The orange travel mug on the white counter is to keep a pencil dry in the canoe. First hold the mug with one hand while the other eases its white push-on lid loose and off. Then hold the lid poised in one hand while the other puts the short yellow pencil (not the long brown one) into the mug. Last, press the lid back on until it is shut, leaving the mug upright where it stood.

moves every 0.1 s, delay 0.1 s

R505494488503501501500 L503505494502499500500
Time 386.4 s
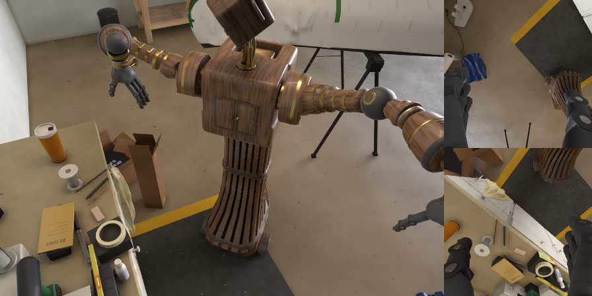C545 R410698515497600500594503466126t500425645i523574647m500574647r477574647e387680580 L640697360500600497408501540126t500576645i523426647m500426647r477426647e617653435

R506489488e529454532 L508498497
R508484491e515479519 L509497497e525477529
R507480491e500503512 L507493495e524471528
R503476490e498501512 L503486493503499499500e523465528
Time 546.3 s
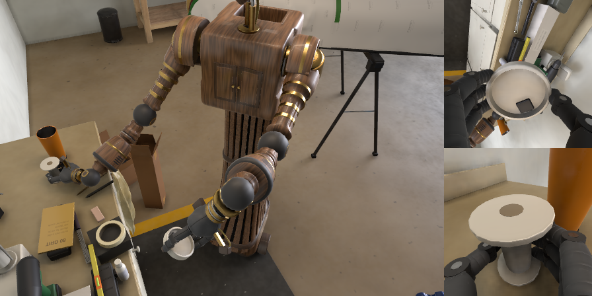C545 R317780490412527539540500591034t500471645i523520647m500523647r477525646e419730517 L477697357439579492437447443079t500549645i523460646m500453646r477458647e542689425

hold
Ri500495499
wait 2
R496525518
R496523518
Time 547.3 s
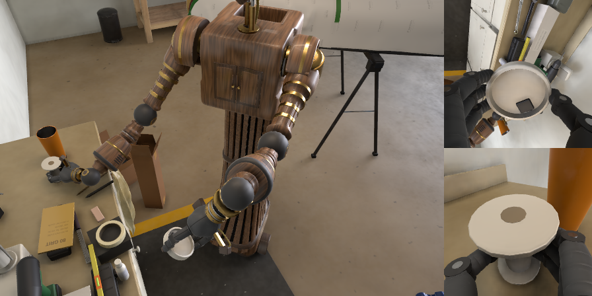C545 R318778490412527539540500592031t500473645i523518646m500522646r477524647e419731518 L477697357439579492437447443079t500549645i523460646m500453646r477458647e542689425

R515515502504503499500
R519515499
R521516496
R522515494
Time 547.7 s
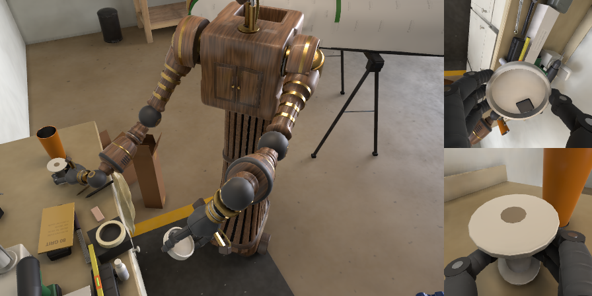C545 R327777486412527539541500591031t500473645i523518646m500522646r477524647e423734520 L477697357439579492437447443079t500549645i523460646m500453646r477458647e542689425

R521515495503502499500
R520517495
R516518496
R510519499i500497499r500493498
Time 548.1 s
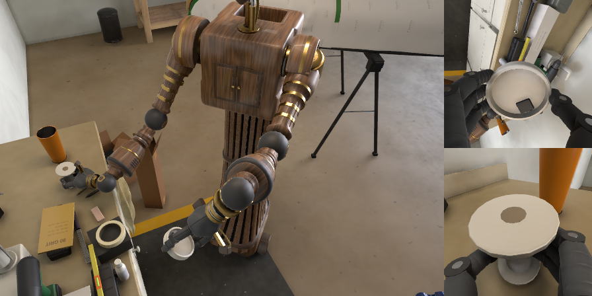C545 R338777480412527539541500591031t500473645i523518646m500522646r477524647e429737519 L477697357439579492437447443079t500549645i523460646m500453646r477458647e542689425

R506521502
R501522504504502499500
R498523506
R497522507
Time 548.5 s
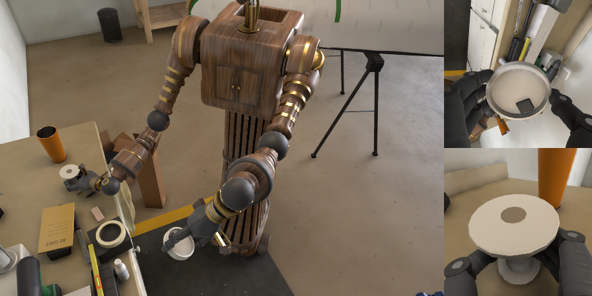C545 R341779478412526539541500591031t500473645i523518646m500522646r477524646e432738517 L477697357439579492437447443079t500549645i523460646m500453646r477458647e542689425

R497522508
hold
R498521508
hold
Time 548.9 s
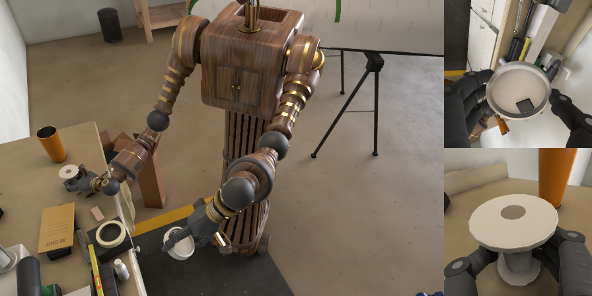C545 R340779479412526539541500591031t500473645i523518646m500522646r477524646e432738516 L477697357439579492437446443079t500549645i523460646m500453646r477458647e542689425

hold
R498519507t500506498i500498499m500496499r500497499
Rt500501500i500499500m500499500r500499500
Rt500499500i500501500m500501500r500501500
R497518507t500498500i500503500m500503500r500502500
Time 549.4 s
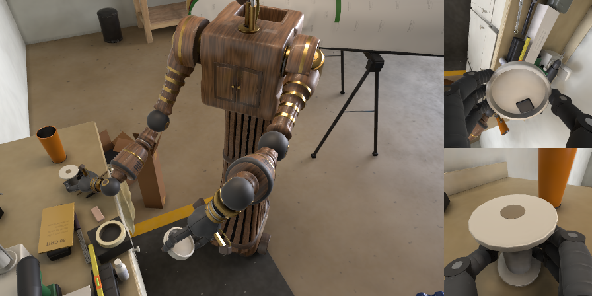C545 R341779479412526540541500591032t500472645i523518646m500522646r477524646e432738517 L477697357439579492437446443079t500549645i523460646m500453646r477458647e542689425

Rt500497500i500504500m500504500r500504500
Rt500494500i500509500m500508500r500506500
R497518508t500486500i500519500m500515500r500514500
Rt500479500i500526500m500522500r500521500
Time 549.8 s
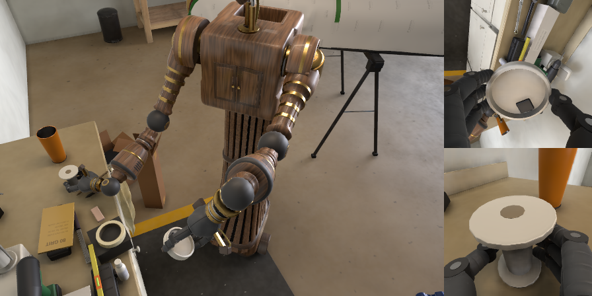C545 R341779478412526539541500591040t500469645i523523647m500527647r477528646e432738517 L477697357439579492437447443079t500549645i523460646m500453646r477458647e542689425

R501518506t500474500i500529500m500526500r500526500
R505517503t500479500i500522500m500521500r500520500
R511516500i500513499
R516514497504501499500
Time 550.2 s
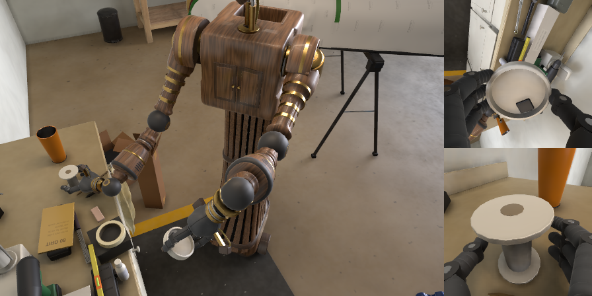C545 R342779478412526539541500591091t500445645i523554647m500554647r477554647e433738516 L477697357439579492437447443079t500549645i523460646m500453646r477458647e542689425

R522511495504501500500t500498500r500502500
R525504493503500502500
R523493495502500505500
R519482499502499507500
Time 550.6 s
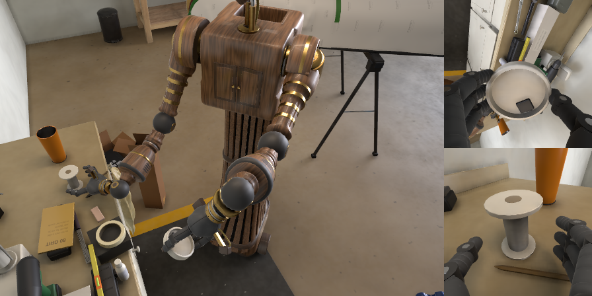C545 R354776473411524539540501592101t500440645i523559646m500559647r477559647e441742518 L477697357439579492437447443079t500549645i523460646m500453646r477458647e542689425

R510470508500497510500
R501464519497495511500
R488467531497493510500
R477473539498491508500
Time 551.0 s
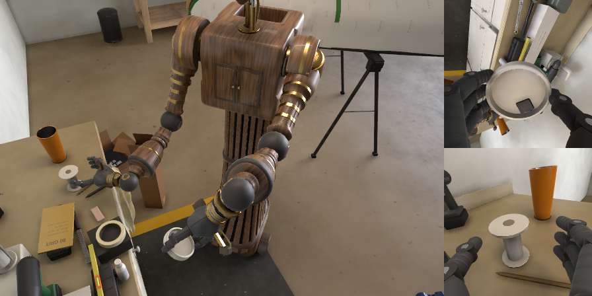C545 R358763478407514534535507593101t500440645i523559646m500559647r477559647e445746528 L477697357439579492437446443079t500549645i523460646m500453646r477458647e542689425

R469481543500490505500
R466487545503491504500
R465491546505493504500
R466493545506495504500
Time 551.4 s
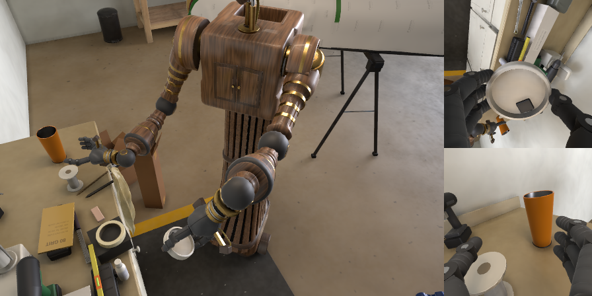C545 R345752499402505519519508598101t500440645i523559646m500559647r477559647e430740563 L477697357439579492437446443079t500549645i523460646m500453646r477458647e542689425

R469496539506496504500
R473498531504497503500
R479501521502498501500
R485502511501499500500
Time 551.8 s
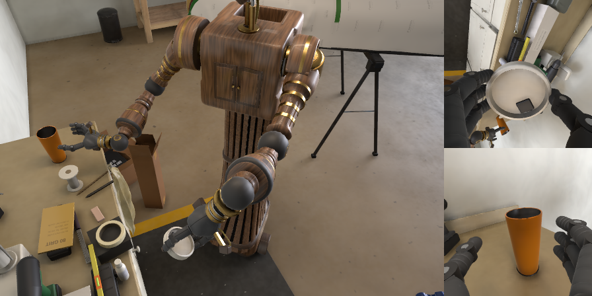C545 R334749514401500512512502599101t500440645i523559646m500559647r477559647e420729577 L477697357439579492437446443079t500549645i523460646m500453646r477458647e542689425

R491503505
L497528495
hold
R497502501500501501500
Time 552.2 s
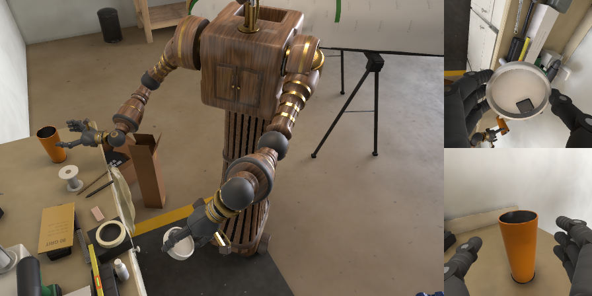C545 R331749517401501510510501599101t500440645i523559646m500559647r477559647e416726580 L477697357439579492437446443079t500549645i523460646m500453646r477458647e542689425

hold
hold
R497503501
R497503501
R497503501
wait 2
R494506501
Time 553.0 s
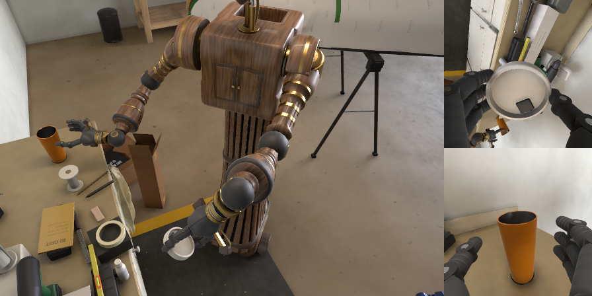C545 R331749517401500511511500599101t500440645i523559646m500559647r477559647e416726580 L477697357439579492437446443079t500549645i523460646m500453646r477458647e542689425

R490510501
R485515501
R480519502
R476521503
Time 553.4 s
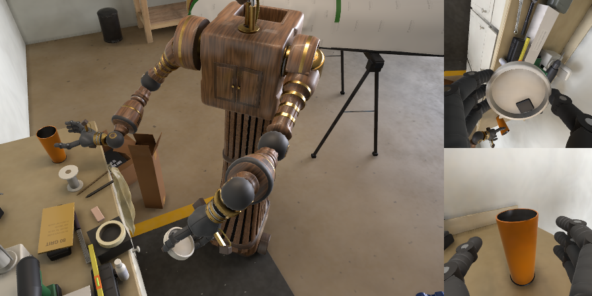C545 R327753517401500511511500599101t500440645i523559646m500559647r477559647e417728576 L477697357439579492437446443079t500549645i523460646m500453646r477458647e542689425

R473521503
R473517503
R474513504
R477509503
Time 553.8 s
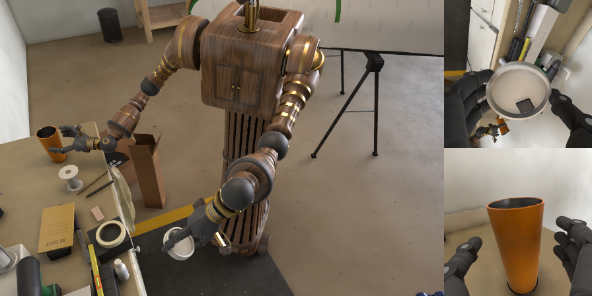C545 R318760518401500511511500599101t500440645i523559646m500559647r477559647e416729572 L477697357439579492437446443079t500549645i523460646m500453646r477458647e542689425

R480506503
R485504502
R489503502
hold
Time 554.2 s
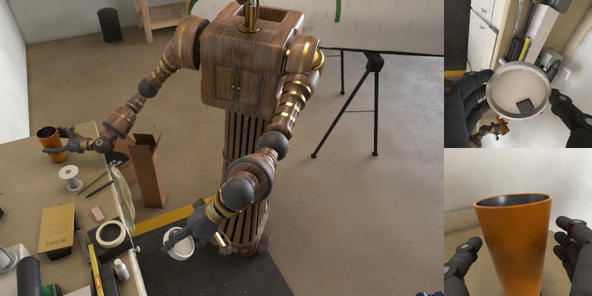C545 R311762519401500511511500599101t500440645i523559646m500559647r477559647e414729567 L477697357439579492437446443079t500549645i523460646m500453646r477458647e542689425

hold
R496503501
hold
Rt500505500i500495500m500497500r500496500
Rt500506500i500494500m500496500
Ri500494500r500496500
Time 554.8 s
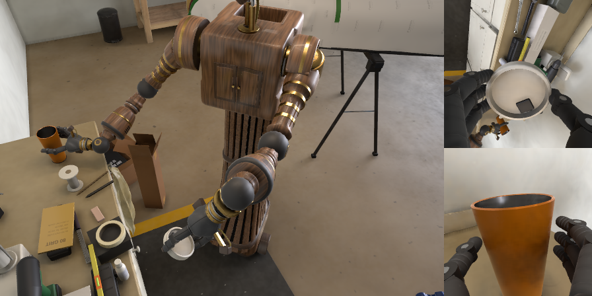C545 R310762519401500511511500599098t500442645i523557646m500557647r477557647e414729567 L477697357439579492437446443079t500549645i523460646m500453646r477458647e542689425

Ri500494500m500496500r500496500
Ri500494500m500496500r500496500
Ri500494500m500496500r500495500
Rt500503500i500494501m500496500r500495500
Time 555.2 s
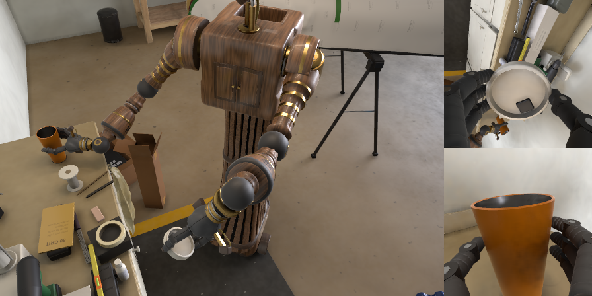C545 R310762519401500511511500599090t500445645i523549646m500553647r477552647e414729567 L477697357439579492437446443079t500549645i523460646m500453646r477458647e542689425

Ri500494501m500496500r500495500
Rt500504500i500495500m500496500r500495500
Rt500504500i500496500m500496500r500495500
Rt500504500i500496500m500496500r500495500
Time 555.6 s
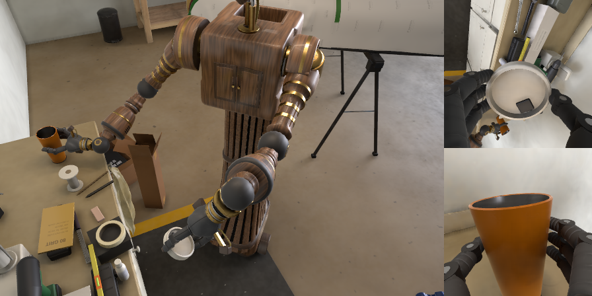C545 R310762519401500511511500599083t500448645i523544647m500548647r477547647e414729567 L477697357439579492437446443079t500549645i523460646m500453646r477458647e542689425

Rt500504500i500495500m500496500r500495500
Rt500500499i500500499m500495500r500495500
Ri500501500m500495500r500495500
Rt500499500m500495500r500495500
Rm500495500r500499500
